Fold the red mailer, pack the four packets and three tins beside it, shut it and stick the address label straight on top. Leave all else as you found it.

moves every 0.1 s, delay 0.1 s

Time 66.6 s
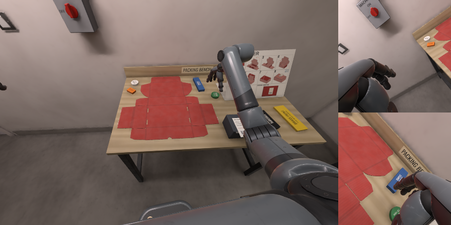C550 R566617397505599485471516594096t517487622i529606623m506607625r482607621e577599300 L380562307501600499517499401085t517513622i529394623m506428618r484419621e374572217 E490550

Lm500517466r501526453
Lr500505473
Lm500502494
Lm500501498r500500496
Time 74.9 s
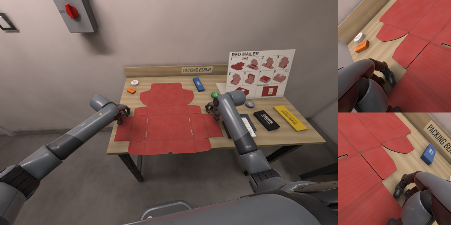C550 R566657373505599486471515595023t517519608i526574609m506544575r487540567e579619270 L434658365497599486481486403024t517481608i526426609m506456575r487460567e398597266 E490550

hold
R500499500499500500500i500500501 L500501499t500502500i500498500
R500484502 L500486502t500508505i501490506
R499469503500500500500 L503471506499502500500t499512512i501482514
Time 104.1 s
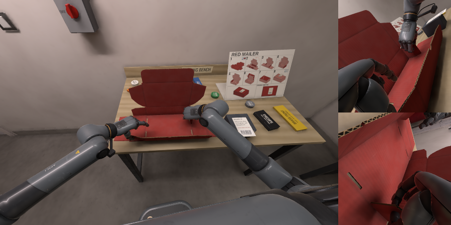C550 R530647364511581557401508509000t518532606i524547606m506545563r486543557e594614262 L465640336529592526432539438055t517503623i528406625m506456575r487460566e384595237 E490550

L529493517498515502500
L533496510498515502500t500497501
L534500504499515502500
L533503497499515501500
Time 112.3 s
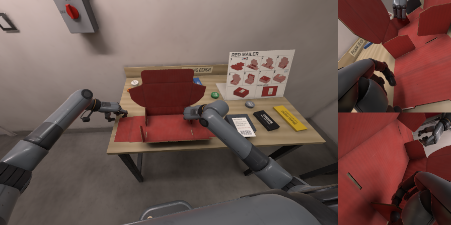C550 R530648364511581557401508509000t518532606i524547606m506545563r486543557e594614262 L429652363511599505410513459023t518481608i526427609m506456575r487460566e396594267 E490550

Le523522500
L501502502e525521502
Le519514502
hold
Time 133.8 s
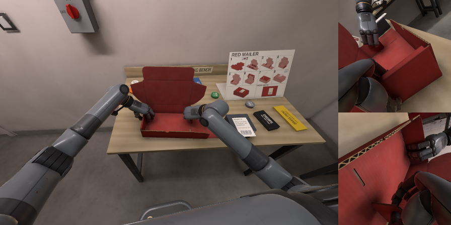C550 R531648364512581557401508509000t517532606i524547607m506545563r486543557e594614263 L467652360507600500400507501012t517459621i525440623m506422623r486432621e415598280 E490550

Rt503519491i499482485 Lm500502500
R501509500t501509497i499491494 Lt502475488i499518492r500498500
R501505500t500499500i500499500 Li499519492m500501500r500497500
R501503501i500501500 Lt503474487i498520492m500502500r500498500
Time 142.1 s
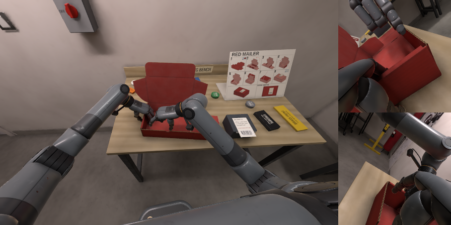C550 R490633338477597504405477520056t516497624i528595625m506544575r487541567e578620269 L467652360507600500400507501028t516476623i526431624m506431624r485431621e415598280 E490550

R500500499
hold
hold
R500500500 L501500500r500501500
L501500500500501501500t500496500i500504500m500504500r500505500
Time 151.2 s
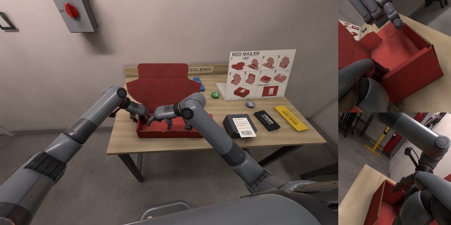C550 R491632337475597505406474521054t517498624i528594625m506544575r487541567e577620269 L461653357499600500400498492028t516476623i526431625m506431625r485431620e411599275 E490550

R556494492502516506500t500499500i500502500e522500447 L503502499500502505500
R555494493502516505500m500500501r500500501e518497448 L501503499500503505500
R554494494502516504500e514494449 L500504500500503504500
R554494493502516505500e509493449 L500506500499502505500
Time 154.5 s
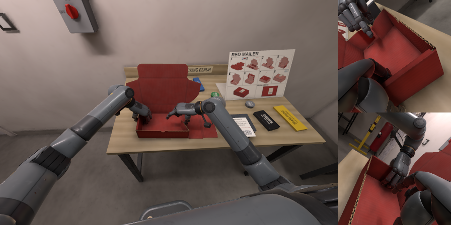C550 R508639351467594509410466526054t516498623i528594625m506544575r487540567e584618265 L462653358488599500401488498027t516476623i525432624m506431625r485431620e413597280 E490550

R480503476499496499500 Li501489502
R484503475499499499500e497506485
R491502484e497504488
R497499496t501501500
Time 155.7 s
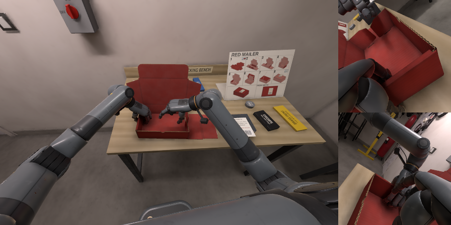C550 R501627345468594506408467520053t517499624i528594625m506544575r487540567e583617269 L462653358488599500401488498027t516476623i525432625m506431625r485431620e413597280 E490550

hold
R507501506500499499500t500504500i500497500
R527503514499499497500t500508496i499492494
R544505520499498496500t500511489i499490491 Li501487502
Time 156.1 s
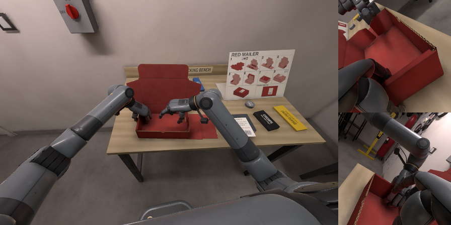C550 R503627346468595507407468519052t517500624i528593625m506544575r487540567e584617269 L462653358488599500401488498028t516476623i525431625m506431625r485431620e413597280 E490550

R550505522499497495500t500512485i499489486e514489508 L499511499
R550505523499497495500t500510488i499490489
R549505523498498495500t500501500i500499500
R549505523498498495500t501508499i500492498m500500498r500500498
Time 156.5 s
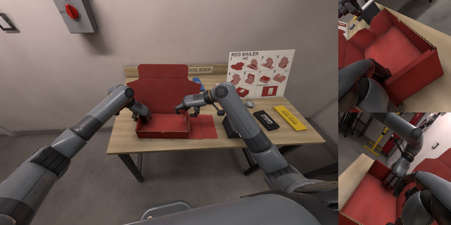C550 R523629354475597505405474516029t517515610i527578611m506544575r487540567e590612272 L462653358488599500401488498028t516476623i525431625m506431625r485431620e413597280 E490550

R550505522499498495500t500501498i500498498m500499500r500500499
R549505522499497495500i500500496m500500501r500500501
R549505523499497494500t500499498i500501498m500500501r500500501
R546506522499498494500t500501499
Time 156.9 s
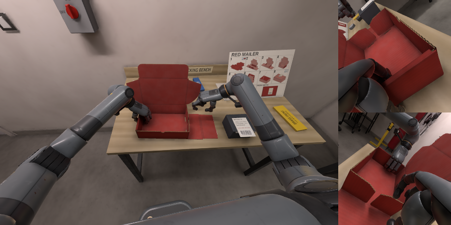C550 R545631363481598502403481513024t517518608i526574610m506543575r487540566e595606278 L462653358488599500401488498028t516476623i525431625m506431625r485431620e413597280 E490550

R539511518499499495500
R528518513499499497500i500499500
R514526507500499498500
R504533503
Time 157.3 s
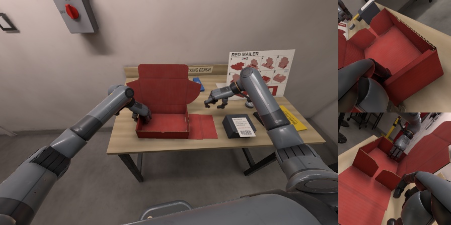C550 R562635370487599500401487511023t517519607i526574609m506544575r487540567e597600284 L462653358488599500401488498028t516476623i525431625m506431625r485431620e413597280 E490550

R500536501 Li501487501
R500530501
R500517501
Li501487502
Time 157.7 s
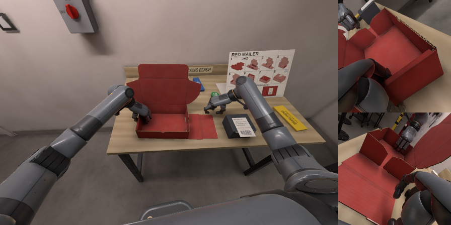C550 R563649370488599501401488510023t518519607i526573609m506544575r487540567e595602283 L462653358488599500401488498028t516476623i526431624m506431625r485431620e413597280 E490550

hold
hold
R500513498500498500500
R500524495500495500500
R500523496
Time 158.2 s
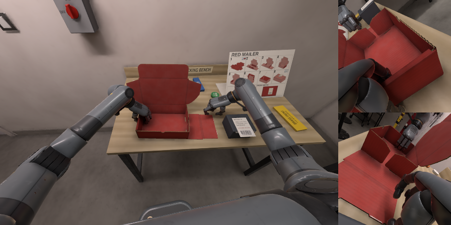C550 R563651369488599501401488509023t517519607i526573609m506544575r487540567e594603283 L462653358488599500401488498028t516476623i526431624m506431625r485431620e413597280 E490550

R500514500
hold
hold
hold
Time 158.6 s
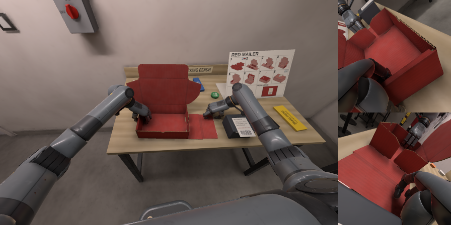C550 R564658368488599501401488506023t518519607i526573609m506544575r487540567e593604283 L462653358488599500401488498028t516476623i526431624m506431625r485431620e413597280 E490550

R496503502
R493503502
R491503502t499500501
R491503501 Li501487503
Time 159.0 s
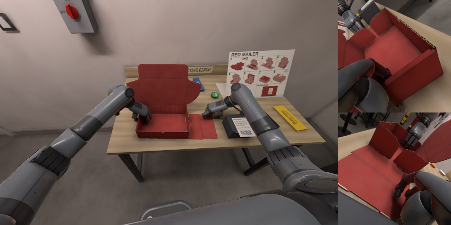C550 R562658368489599501401489506023t518519607i526573609m506544575r487540567e592604284 L462653358488599500401488498028t516476623i526431624m506431625r485431620e413597280 E490550

R491503501
R491504502
R491504502t500502500
R491504502499499501500t500503500 L497512500
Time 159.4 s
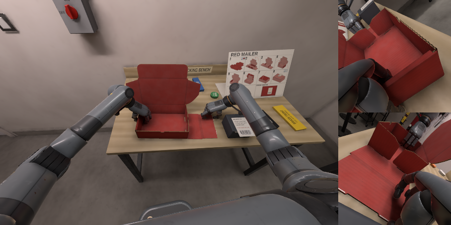C550 R560657369489599501401489506026t517516608i526573609m506544575r487540567e592605284 L462653359487599501401487498027t516476623i525433625m506431625r485431620e413597280 E490550

Rt500504499 Li501484501
Rt500505499
R493504501499500502500t500506499 Li502484501
R496502501499500505500t500507499
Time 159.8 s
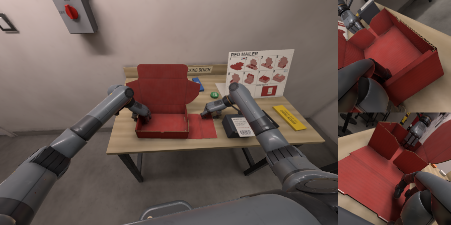C550 R560657369489599501401489506027t517515608i526573609m506544575r487540567e591605284 L462653359487599500401487498027t516476623i525432625m506431625r485431620e413597280 E490550

R498499501500499509500t501508498
R499495502500499514500t501508498 Li501484501
R499492501500500517500t501509498 L499511499
R497489501500500517500
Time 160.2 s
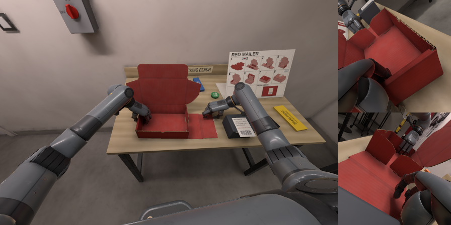C550 R561655368475597501403475506026t517516608i526573609m506544575r487540567e591604284 L462653358488599500401488498028t516476623i526431625m506431625r485431620e413597280 E490550

R495487501500500517500t501509497 L499511499
R493485502500500517500t502509497
R491484501500500517500t502510497
R489484501500499518500t503508499
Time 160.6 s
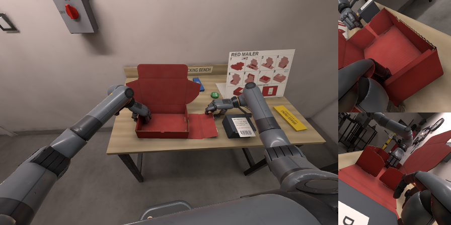C550 R560649368453588502412453506023t516519606i526573609m506544575r487540567e590604285 L462654358487599500401487498028t516476623i526431624m506431625r485431620e412597280 E490550

R486485501500499518500
R484486501499500517500
R482488501499500516500t503505501
R481491501500500513500 Li501485502
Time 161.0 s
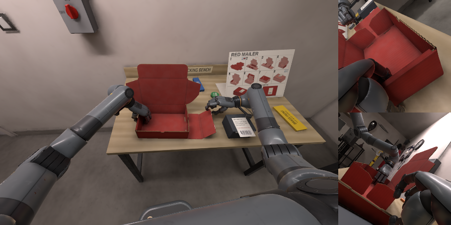C550 R557642369435576502424435505019t517523605i526573609m506544575r487540567e588605287 L462654358487599500401487498028t516476623i526431624m506431625r485431620e413597280 E490550

R483491502500500508500t501500502
R484495502t500499502
R486498502t499498501 L500511499i501486503
R489502502t499498501
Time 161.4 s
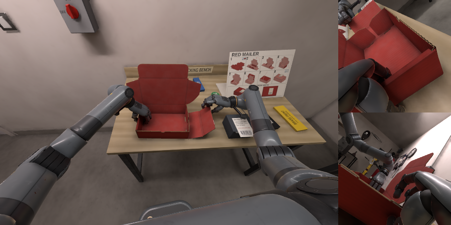C550 R549637369426568502433426505020t519522608i526573609m506544575r487541566e585607286 L462653358487599500401487498028t516476623i526430624m506431625r485431620e413597280 E490550

R491505501t499500500
R492506502t499500500
Rr500499500
R496503501t498502499 Li502483501
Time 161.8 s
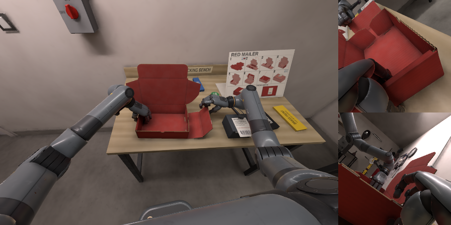C550 R547638369426568502432426505024t518518608i526573609m506544575r487541567e584608286 L462653358487599500401487498027t516476623i525433625m506431625r485431620e413597280 E490550

Li502482501
Rr500499500
R497502499500500500500t498500500i500503500 L498511499
R492497485500500495500t498493506i501509506
R487491470499500488500t497485513i501514513 Li502483502
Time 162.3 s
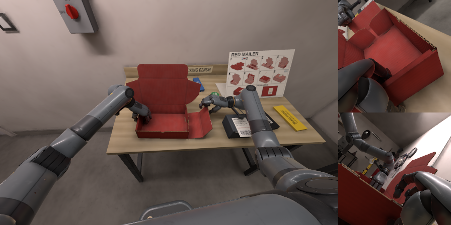C550 R547638368427568502432427505025t518518608i526574609m506544575r487540567e584608286 L462653358487599500401487498028t516476623i525432625m506431625r485431620e413597280 E490550

R480487470499500484500t499481514i501516515 L499511499
R475484481499500483500t502481508i501513509
R471484493499500483500t504486501i501514502
R469484500499500482500t504492499i501511499
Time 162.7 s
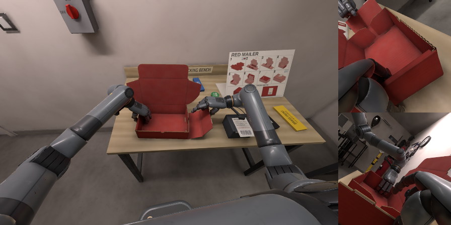C550 R540633358443582502418443506058t514494623i528594625m506544575r487540567e590612272 L462653359487599500401487498028t516476623i526431625m506431625r485431620e413597280 E490550

R466484504500500482500t503495499
R465485505500500482500
R464488504500500484500t501500500
R464492504500500487500t500501500
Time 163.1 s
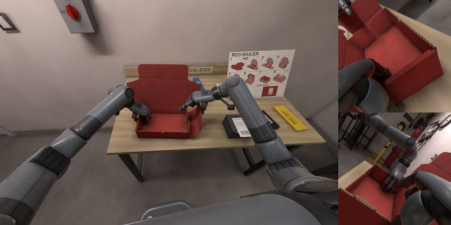C550 R526626357467594501406467506073t519485621i529605624m506544575r487540567e591609278 L462653358488599500401488498028t516476623i526431625m506431625r485431620e413597280 E490550

R466496503500500492500t499503501
R471499502
R495496502500500502500t499504501
R522492502500500504500t499505501
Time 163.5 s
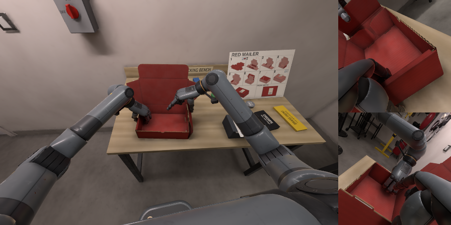C550 R513623358480598501402480506073t518485621i529605624m506544575r487540567e587607286 L462653358488599500401488498028t516476623i526431625m506431625r485431620e413597280 E490550

R534489501500500505500
R531488501500500505500t499503501
R526488500499500505500 Li501484501
R524488501499500505500t499502501
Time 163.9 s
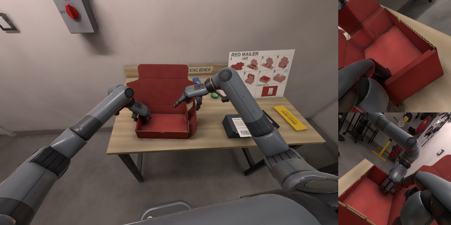C550 R523618358474596501404474506069t517489622i529605624m506544575r487540567e591606282 L462653358487599500401487498028t516476623i526431625m506431625r485431620e413597280 E490550

R517492501t500502500
Rt500499500
Rt500497499
hold
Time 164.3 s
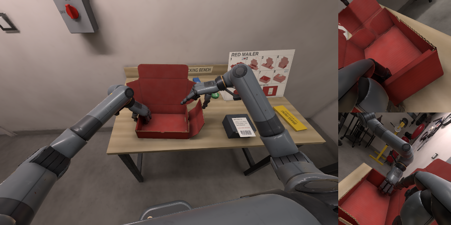C550 R530614357469595501405469506068t517490623i529605624m506544575r487540567e594605280 L462653358487599500401487498028t516476623i526431624m506431625r485431620e413597280 E490550

hold
hold
hold
R501502503
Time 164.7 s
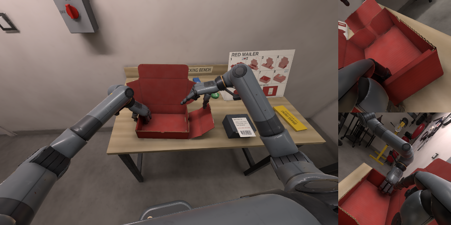C550 R530615357470595501405470506071t517487622i529605624m506544575r487540567e594605280 L462653358488599500401488498028t516476623i526431624m506431625r485431620e413597280 E490550

Li501485502
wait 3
Rm500500501
Ri500501500m500502513r500499506
Rm500513534r500501525
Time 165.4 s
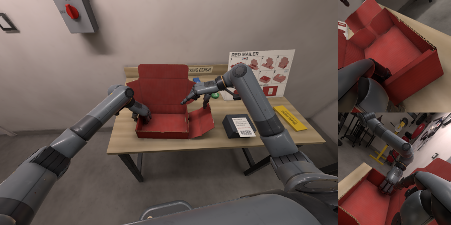C550 R530615357470595501405470506071t517487622i529605624m506544576r487540567e594605280 L462653358488599500401488498028t516476623i526431624m506431625r485431620e413597280 E490550

Rm500543545r499527549
Rm500554533r495563546
Rm500546514r495564525
Rm500525501r497535504
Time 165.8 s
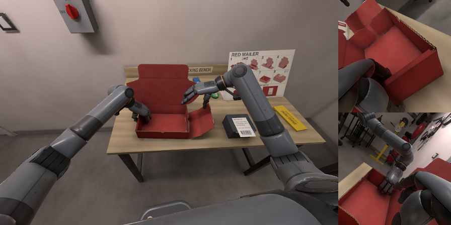C550 R530615357470595501405470506094t517487622i529605624m506590625r484581623e594605280 L462653358488599500401488498028t516476623i526431624m506431625r485431620e413597280 E490550

Rm500511499r499514498
hold
R502502502t500505502i500498501m500497500r500499499 Li501485503
R516507498500503503500t500511502i499492501m500490501r501491500
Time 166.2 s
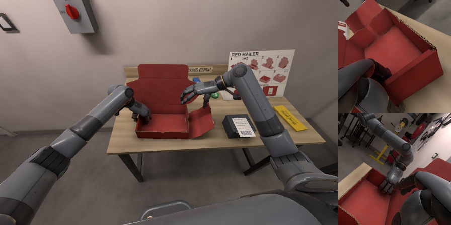C550 R530615357470595501405470506096t517487622i529605624m506606624r482606621e594605280 L462653358488599500401488498028t516476623i526431624m506431625r485431620e413597280 E490550

R533514495501506506500t500514502i499488501m500487501r501489500
R541517493501507507500i499488500m500488500r501488500
R543518493501507507500t500506500i499490500m500489500r501489500 Li501485501
R542518493501507506500i499490500m500488500r501489500
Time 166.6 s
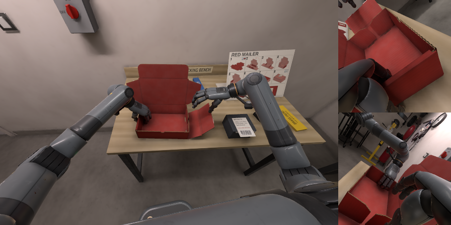C550 R544620354462592505409462513072t517502626i528591625m506592625r483591621e598608271 L462653359488599500401488498028t516476623i525432626m506431625r485431620e413597280 E490550

R541517493501507506500t500503498i499492500m500495500r500495500
R541517493501507507500t500508499i500497499m500495499r500495500
R539517493501507506500t500502500m500498500 Li501484501
R526512496500505504500t501514499i499491499m500493499
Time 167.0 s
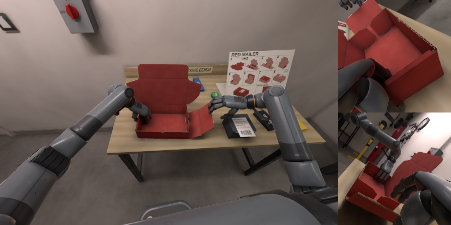C550 R562626351454588512415452522058t517508624i527582625m506583624r484583621e600610258 L462653358488599500401488498028t516476623i525432625m506431625r485431620e413597280 E490550

Rt500503500i500498500m500499500 Li502484500
Rt500510500i500494500m500497500
Rt499498500i500504500m500502500
Rm500502500
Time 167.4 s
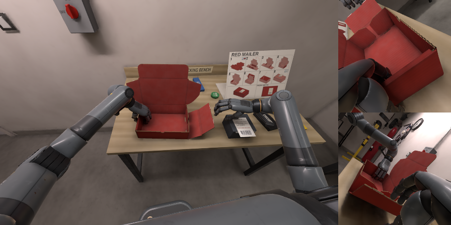C550 R566628350452587514417450524046t517516624i526577624m506579624r484581621e600611255 L462654358488599500401488498028t516476623i526430624m506431624r485431620e413597280 E490550

Li501485502m500499500
R501502502499499498500
R501504502498497493500 Li501485503
R501507503497495490500
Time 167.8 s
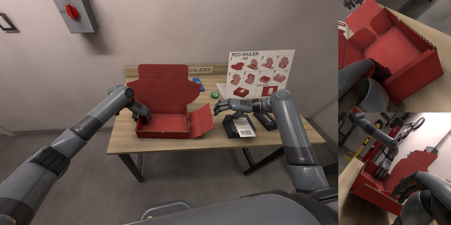C550 R566629350454588512415452524052t517513623i527581624m506581624r484581621e600611255 L462654358487599500401487498028t516476623i526430624m506431624r485431620e413597280 E490550

R500507503497494489500
R497510504498495490500
R488515505499495495500
R482517506500496501500
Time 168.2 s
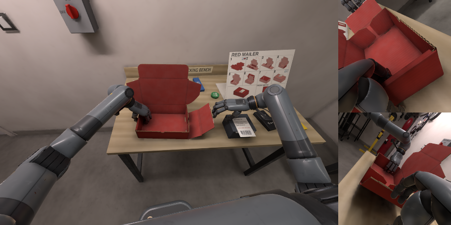C550 R566632350467594506408466518052t516512623i527581624m506581624r484581621e603607259 L462653358488599500401488498028t516476623i526431625m506431624r485431620e413597280 E490550

R483513505501498508500
R485510504502500512500m500501501
R486509504502500514500
R486508504501500514500m500502501
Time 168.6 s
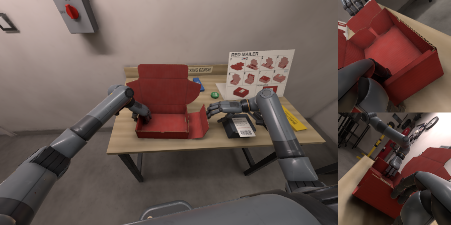C550 R560636352457590507411456515052t516512623i527581624m506580624r484581621e598610261 L462653358487599500401487498028t516476623i526431625m506431624r485431620e413597280 E490550

R486508504501499513500
R486507504502499513500
R487506504502499514500
R483502504501498512500
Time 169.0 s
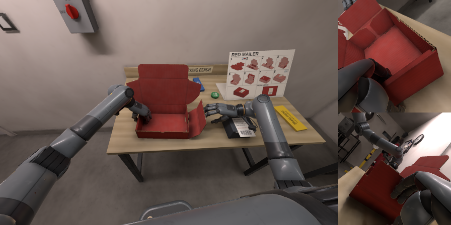C550 R553638353437577509423437512052t517512623i527581624m506582625r484581621e593614262 L462653358488599500401488498028t516476623i526431625m506431624r485431620e413597280 E490550

R473494504501497508500
R464490504500497504500
R461492503500499499500m500499500
R462496503499500495500i500500501
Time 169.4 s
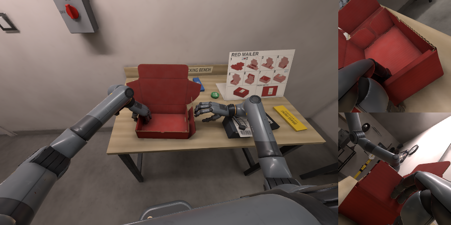C550 R540635354429571508430429508052t517512623i527581624m506582625r484581621e587617264 L462653358488599500401488498028t516476623i526431625m506431624r485431620e413597280 E490550

R464499502499500490500
R468502502499500487500
R476503502498500485500
R483505503498500484500i500502500
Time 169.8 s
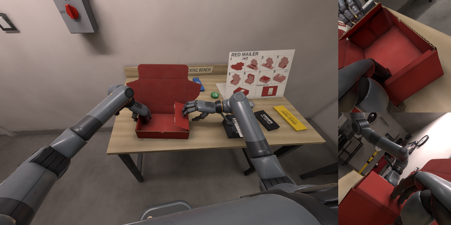C550 R526635354441581506420441509051t517512623i527580625m506581625r484581621e585618265 L462653358487599500401488498028t516476623i526431625m506431624r485431620e413597280 E490550

R487506504500500485500m500501500
R489507505501501485500
R491508506502501484500
R492510506502501484500
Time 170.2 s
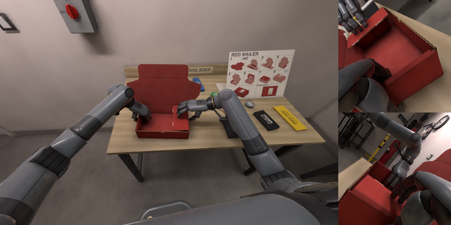C550 R521637355461592507409461510052t516512623i527581625m506581624r484581621e587616269 L462653358488599500401488498028t516476623i526431625m506431624r485431620e413597280 E490550

R493511506502501484500
R494512506503501484500
R495512506503501484500i500499500
R498513506503501485500
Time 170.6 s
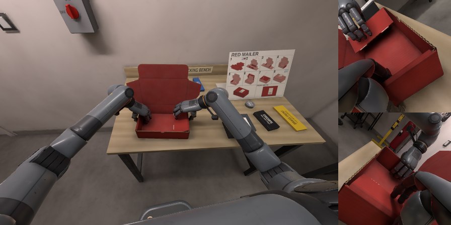C550 R519641356481598510402480510054t516511623i527582625m506582624r484581621e587614273 L462653358488599500401488498028t516476623i526431625m506431624r485431620e413597280 E490550

R500514506503501487500t501503501
R501512505503501491500t501503500
R501507503
hold
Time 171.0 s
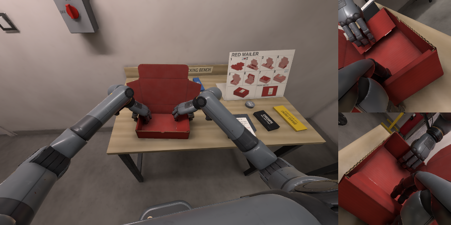C550 R520646358501599515401499511052t517513624i527581625m506581624r484581621e587612276 L462653358488599500401488498028t516476623i526431625m506431624r485431620e413597280 E490550

Rt500501500
Li501485501
R501503502499500500500m500495500r500495500
R502504502498500499500t499500500m500489500r501489500
R503505502497499499500t500501500m500498500r500495500
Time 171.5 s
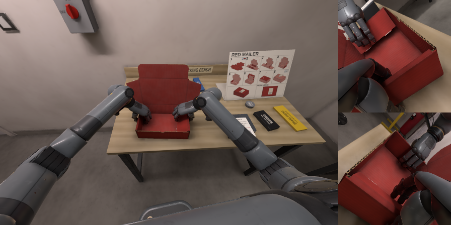C550 R520646358501599515401499511050t517513624i527581625m506579625r485579621e587612276 L462653358488599500401488498029t516476623i526431624m506431624r485431620e413597280 E490550

R503506501496499499500t500507499i500497499
R504507501496499499500
R504507501497499499500t500507500i500496500m500499500r500498500
R503506501497499499500t500505500i500496500m500497500r500499500
